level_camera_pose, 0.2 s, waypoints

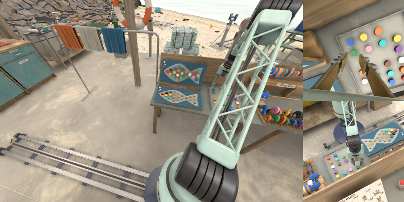R 662 702 833, -2 100 -1, 73 1 -69, 46. Base. Camera 772, 0 73 68, 100 0 0
R665676458498600499573501431046 B500500500

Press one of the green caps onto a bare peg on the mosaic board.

R667679459500600500573500431046
